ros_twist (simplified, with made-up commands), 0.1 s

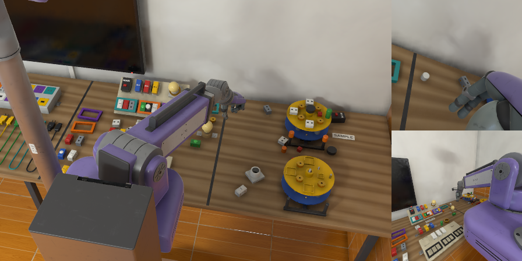R 612 -202 132, -1 -1 -100, 87 -49 0, 37, tips 15 22 122, 24 73 123, 7 74 123, -9 31 78, -18 32 70. Base. Camera -623 -305 1312, 68 13 -72, 19 -98 0

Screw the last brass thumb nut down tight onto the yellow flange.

twist: {linear: {x: 0.105, y: 0.122, z: -0.030}, angular: {x: -0.02, y: 0.00, z: 1.50}}
gripper: {position: 0.037}
thumb: {thumb_x: 0.000, thumb_y: 0.000, thumb_z: 0.000}
index: {index_x: 0.000, index_y: 0.000, index_z: 0.000}
middle: {middle_x: 0.000, middle_y: 0.000, middle_z: 0.000}
ring: {ring_x: 0.000, ring_y: 0.000, ring_z: 0.000}
little: {little_x: 0.000, little_y: 0.000, little_z: 0.000}
cmd_vel: {linear: {x: 0.000, y: 0.000}, angular: {z: 0.00}}
